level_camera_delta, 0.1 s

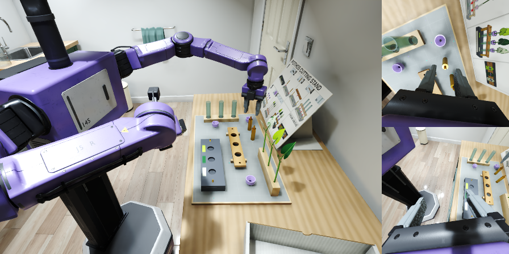R -99 363 487, -8 66 75, 95 -17 25, 94. L 250 512 835, 1 100 0, 84 -1 -55, 42. Base. Camera 1449, -3 57 82, 100 6 0

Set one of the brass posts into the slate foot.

R499500500 L502510500500497501500 B500500500
